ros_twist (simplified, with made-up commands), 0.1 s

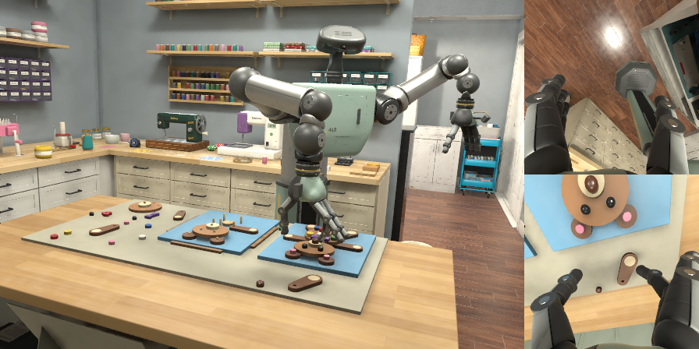R 578 -463 976, 0 1 -100, 86 51 1, 81, tips 0 -54 145, 23 98 133, 0 44 146, -23 102 129. L 373 350 1134, 0 0 -100, 0 -100 0, 126, tips 0 76 145, 23 -74 147, 0 -74 147, -23 -74 147. Base. Camera 1436 -1064 1324, -86 48 -19, 48 88 4

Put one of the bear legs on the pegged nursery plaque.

right_twist: {linear: {x: 0.156, y: -0.090, z: -0.059}, angular: {x: -0.04, y: -0.05, z: -0.75}}
right_gripper: {position: 0.062}
right_thumb: {thumb_x: 0.000, thumb_y: 0.025, thumb_z: 0.000}
right_index: {index_x: 0.000, index_y: 0.000, index_z: 0.000}
right_middle: {middle_x: 0.000, middle_y: -0.037, middle_z: 0.000}
right_ring: {ring_x: 0.000, ring_y: 0.000, ring_z: 0.000}
left_twist: {linear: {x: 0.000, y: 0.000, z: 0.000}, angular: {x: 0.00, y: 0.00, z: 0.00}}
left_gripper: {position: 0.126}
left_thumb: {thumb_x: 0.000, thumb_y: 0.000, thumb_z: 0.000}
left_index: {index_x: 0.000, index_y: 0.000, index_z: 0.000}
left_middle: {middle_x: 0.000, middle_y: 0.000, middle_z: 0.000}
left_ring: {ring_x: 0.000, ring_y: 0.000, ring_z: 0.000}
cmd_vel: {linear: {x: 0.000, y: 0.000}, angular: {z: 0.00}}
